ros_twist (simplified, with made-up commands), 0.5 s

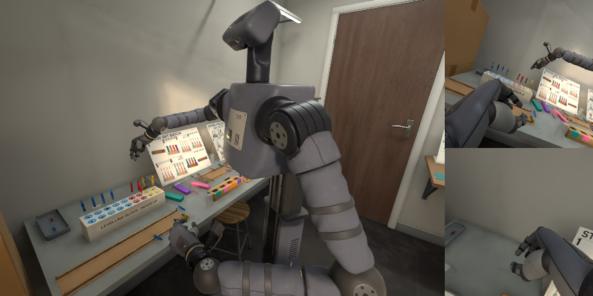R 459 -481 224, 37 21 -90, 50 -87 0, 5, tips 15 32 125, 15 61 125, 7 43 74, -10 40 66, -21 39 59. L 283 9 145, -40 -86 -33, -81 50 -32, 6, tips 15 -32 125, 15 -62 125, 7 -44 74, -10 -40 66, -21 -39 59. Base. Camera 383 577 603, -34 -88 -32, -94 35 1

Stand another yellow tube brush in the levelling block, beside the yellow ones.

right_twist: {linear: {x: 0.000, y: 0.000, z: 0.000}, angular: {x: 0.00, y: 0.00, z: 0.00}}
right_gripper: {position: 0.006}
right_thumb: {thumb_x: 0.000, thumb_y: 0.000, thumb_z: 0.000}
right_index: {index_x: 0.000, index_y: 0.000, index_z: 0.000}
right_middle: {middle_x: 0.000, middle_y: 0.000, middle_z: 0.000}
right_ring: {ring_x: 0.000, ring_y: 0.000, ring_z: 0.000}
right_little: {little_x: 0.000, little_y: 0.000, little_z: 0.000}
left_twist: {linear: {x: -0.054, y: -0.239, z: 0.024}, angular: {x: 0.07, y: -0.97, z: -0.84}}
left_gripper: {position: 0.007}
left_thumb: {thumb_x: 0.000, thumb_y: 0.000, thumb_z: 0.000}
left_index: {index_x: 0.000, index_y: 0.000, index_z: 0.000}
left_middle: {middle_x: 0.000, middle_y: 0.000, middle_z: 0.000}
left_ring: {ring_x: 0.000, ring_y: 0.000, ring_z: 0.000}
left_little: {little_x: 0.000, little_y: 0.000, little_z: 0.000}
cmd_vel: {linear: {x: 0.000, y: 0.000}, angular: {z: 0.000}}
